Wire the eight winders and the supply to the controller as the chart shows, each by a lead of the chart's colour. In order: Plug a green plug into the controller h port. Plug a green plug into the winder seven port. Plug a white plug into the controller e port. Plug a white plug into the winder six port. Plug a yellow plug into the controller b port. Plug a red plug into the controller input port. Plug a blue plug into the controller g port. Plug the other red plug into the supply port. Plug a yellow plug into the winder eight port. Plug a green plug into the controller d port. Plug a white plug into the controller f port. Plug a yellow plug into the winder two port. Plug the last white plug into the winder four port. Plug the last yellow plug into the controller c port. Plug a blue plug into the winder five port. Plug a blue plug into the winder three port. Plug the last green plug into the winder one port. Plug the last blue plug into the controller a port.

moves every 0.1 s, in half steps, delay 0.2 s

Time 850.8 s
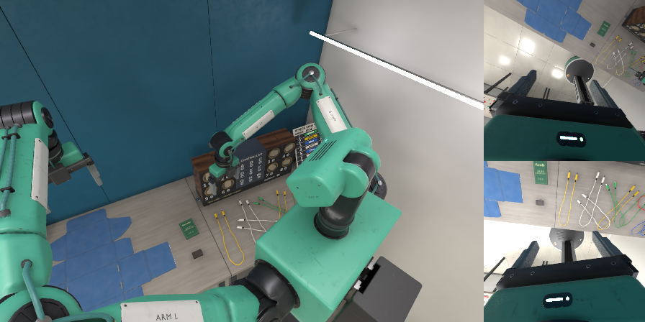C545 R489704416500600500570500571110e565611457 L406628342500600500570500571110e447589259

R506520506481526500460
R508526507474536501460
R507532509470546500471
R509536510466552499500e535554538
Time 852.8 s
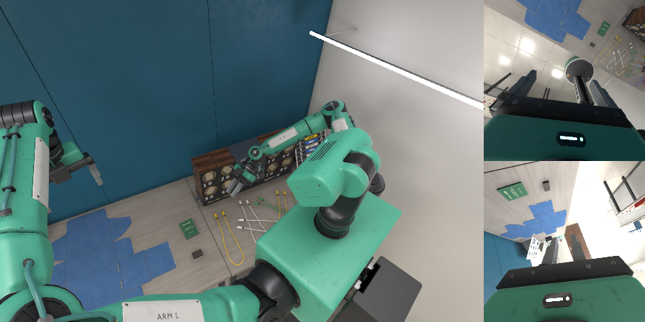C545 R492737432440557444552474419026e607662477 L406627342500600500570500571110e447589260

R511534529462554487500
R513534530462554487500
R516536533462552487500
R516534533462550487500
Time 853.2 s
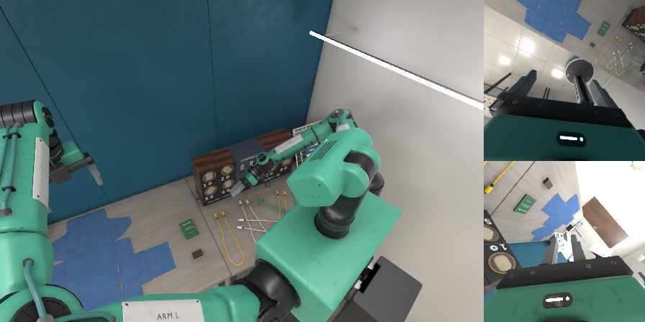C545 R494745438425549455516447416026e616671475 L406628342500600500570500571110e447589260

R515532529464546487500
R513524524470538489500
R510514514484522492500
hold
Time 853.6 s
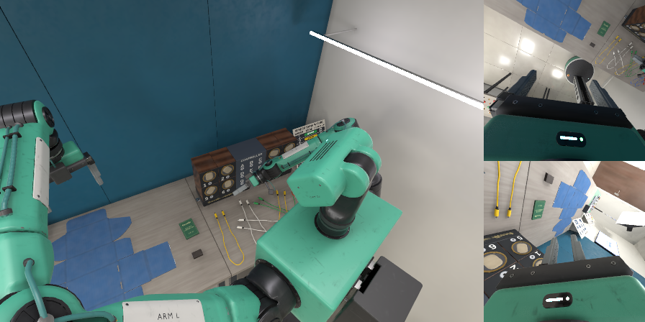C545 R497752444417546470484427434026e624680472 L406627342500600500570500571110e447589260

hold
hold
hold
hold
